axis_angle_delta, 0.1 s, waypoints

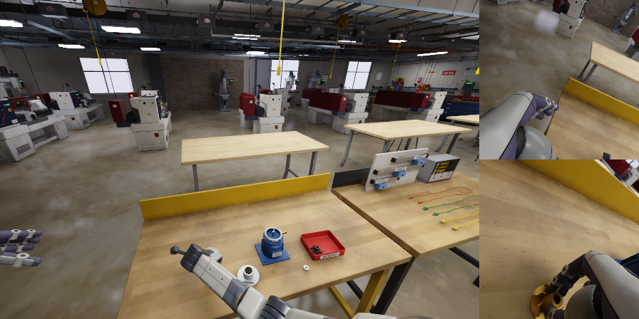R 643 -256 893, 0 0 -100, 56 -83 0, 18, tips 15 28 125, 24 58 126, 6 63 125, -10 40 66, -21 40 59. L 612 144 1314, 9 -81 -58, -97 -20 14, 96, tips 15 12 123, 21 -106 124, 4 -106 125, -13 -107 122, -28 -104 102. Base. Camera 126 -53 1644, 75 -53 -40, -57 -82 0

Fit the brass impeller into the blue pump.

right position: 0.1 0.0 -0.1; rotation: -0.68 0.00 0.74 0.6; gripper: 0.0; thumb: 0.1 1.2 -0.3; index: -0.1 -0.2 -0.2; middle: 0.0 -0.5 -0.2; ring: 0.0 0.0 -0.2; little: 0.0 0.0 -0.1
left position: 0.0 0.0 -0.1
base: 0.0 0.0 0.0
